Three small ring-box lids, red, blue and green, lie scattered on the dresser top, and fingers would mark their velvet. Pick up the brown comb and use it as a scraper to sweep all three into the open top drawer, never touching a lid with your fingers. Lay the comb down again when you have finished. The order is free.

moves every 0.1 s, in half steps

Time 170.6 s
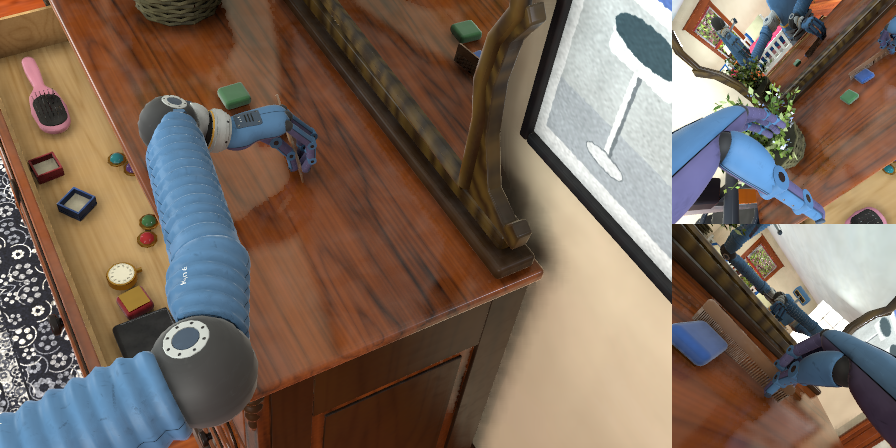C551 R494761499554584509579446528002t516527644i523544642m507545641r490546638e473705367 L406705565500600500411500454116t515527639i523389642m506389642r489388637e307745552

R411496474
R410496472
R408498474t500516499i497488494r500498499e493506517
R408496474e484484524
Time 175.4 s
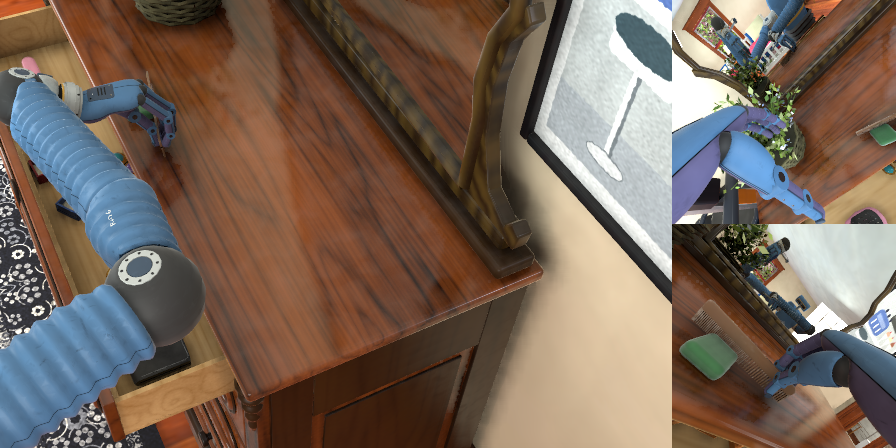C551 R438761511554584509580446527002t515527644i523544642m506545640r489545638e456711395 L406706565500600500411500454116t515527639i523389642m506389642r489388637e307745552

R447496482e483506520
R456498485e484508519
R460496487r500498499e484508519
R460496487
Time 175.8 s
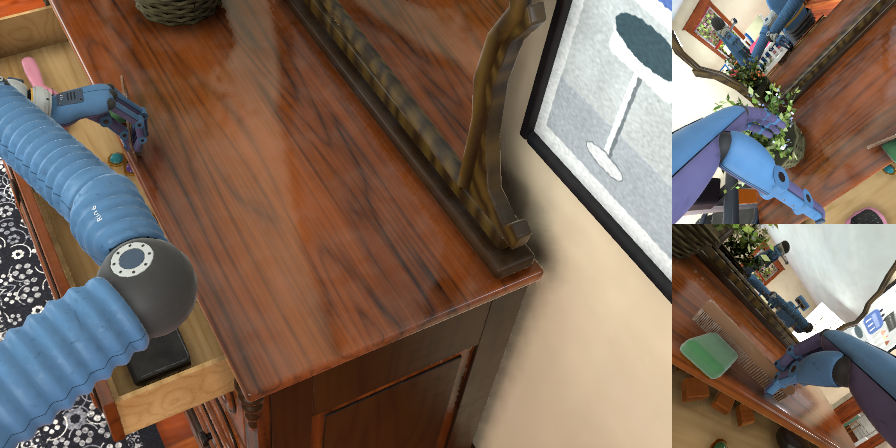C551 R428761509554584509580446527002t515527644i523544642m506545640r490545637e454712398 L406706565500600500411500454116t515527639i523389642m506389642r489388637e307745552

R463492487
R475484490
R488476492
R496480495
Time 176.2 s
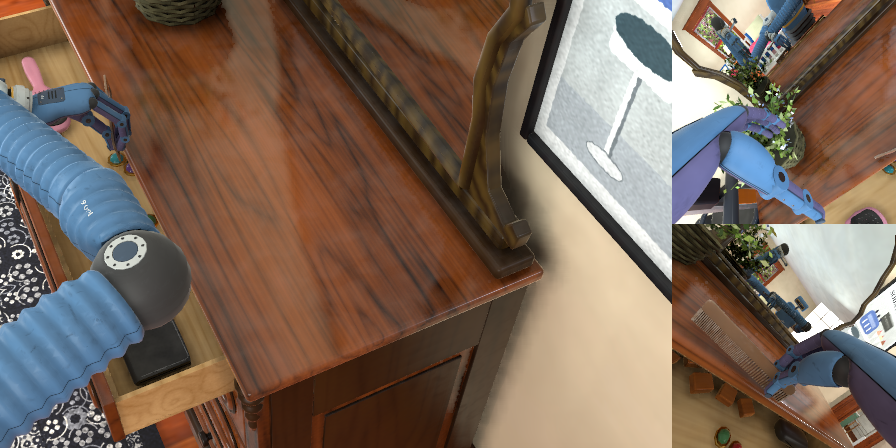C551 R422758507554584509580446527002t515527644i523544642m506545640r490546637e452710400 L406706565500600500411500454116t515527639i523389642m506389642r489388637e307745552

hold
hold
R513492502496498511500e503492495
R526490509493494522500e509484487
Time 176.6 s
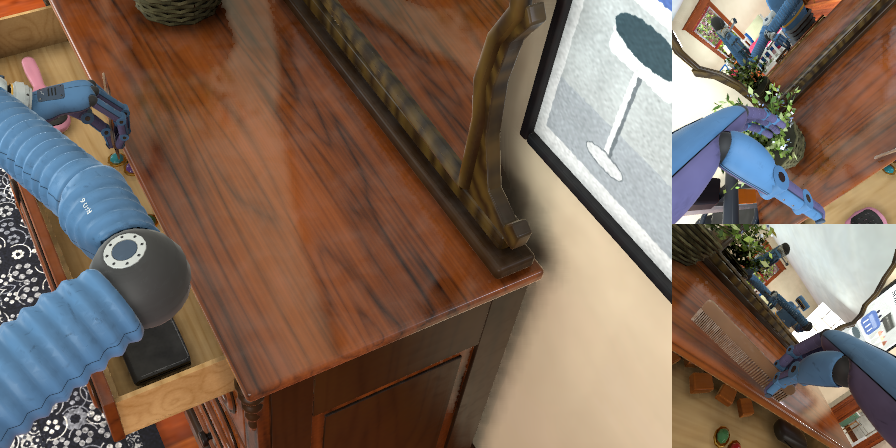C551 R423758507551586508581449528002t515527644i523544642m506545640r490546637e453709399 L406706565500600500411500454116t515527639i523389642m506389642r489388637e307745552

R537488513491492529500e519496479
R542492514488492532500
R546492516489490533500
R541498517489490533500e515508484
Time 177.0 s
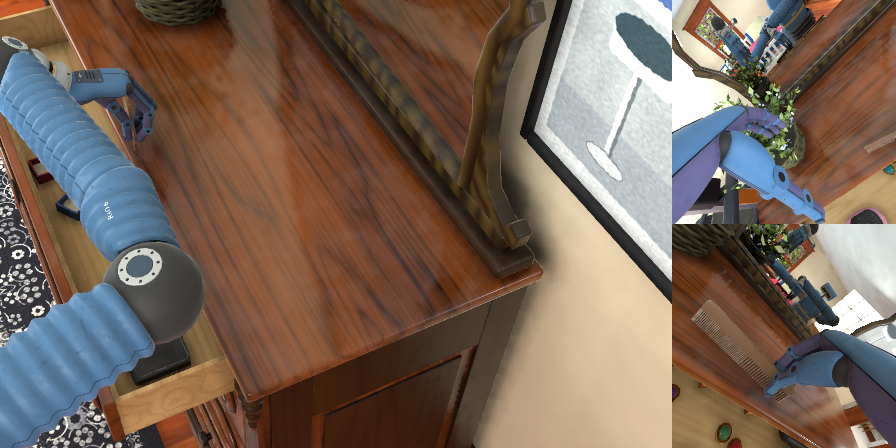C551 R430757511530595503588471536002t515527644i523544642m506545640r490546637e458709393 L406706565500600500411500454116t515527639i523389642m506389642r489388637e307744552

R544498517489490533500e509492487
R543498519488490532500
R543498519488490532500
R541504517486490533500
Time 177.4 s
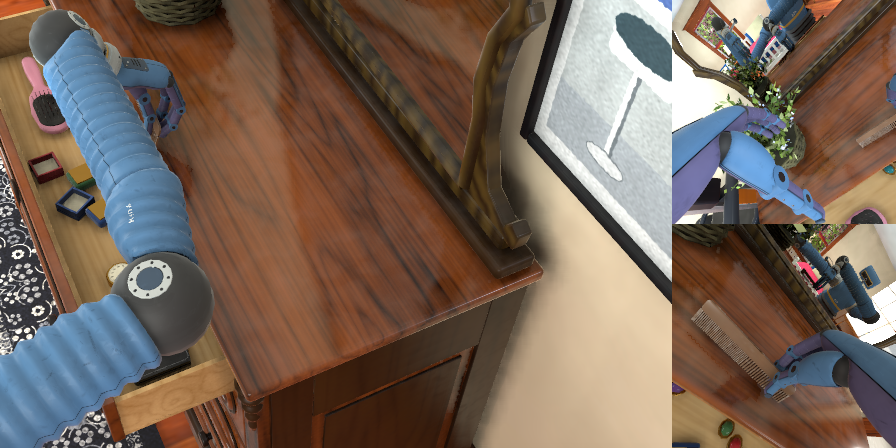C551 R438758515507600495590496544002t515527644i523544642m506545640r490546637e460709390 L406705565500600500411500454116t515527639i523389642m506389642r489388637e307744552

R541506517488490532500
R534510515491490526500e493518514
R521514509495494515500e491502513
R507514502497498505500e491498511
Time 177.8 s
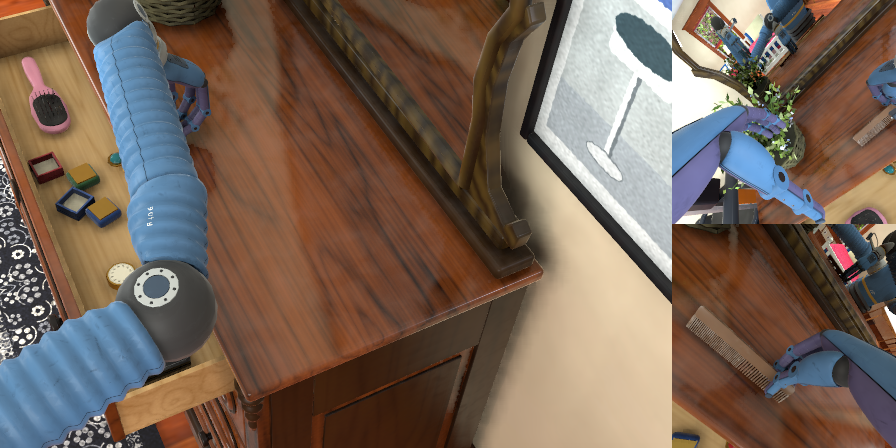C551 R445761518488598487585517549002t514528644i523544642m506545640r490546638e460712391 L407706565500600500411500454116t515527639i523389642m506389642r489388637e307745552

R499508498e491498511
hold
hold
R499500496t503516500m500497499
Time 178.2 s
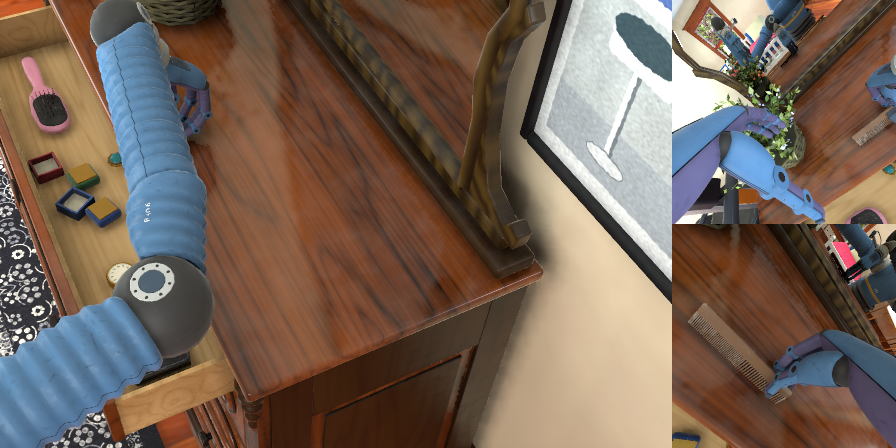C551 R444762518488598486585517549002t514528644i523544642m506545640r490546638e460711391 L406705565500600500411500454116t515527639i523389642m506389642r489388637e307745552

hold
hold
R502498499t501508500i498493497m500498499r500499499
R504498499t500500499i500501500m500501500r500501500
